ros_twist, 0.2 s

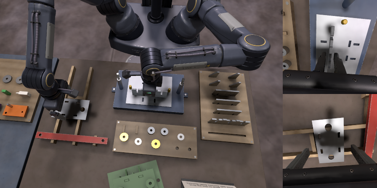R 517 -335 68, 0 0 -100, 100 0 0, 108. L 426 1 67, 0 -1 -100, -100 0 0, 20. Base. Camera 765 11 801, -40 -5 -91, -10 100 -2

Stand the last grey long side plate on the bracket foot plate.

right_twist: {linear: {x: 0.000, y: 0.000, z: 0.000}, angular: {x: 0.00, y: 0.00, z: 0.00}}
right_gripper: {position: 0.108}
left_twist: {linear: {x: 0.003, y: 0.002, z: 0.116}, angular: {x: 0.00, y: 0.00, z: 0.00}}
left_gripper: {position: 0.023}
cmd_vel: {linear: {x: 0.000, y: 0.000}, angular: {z: 0.00}}
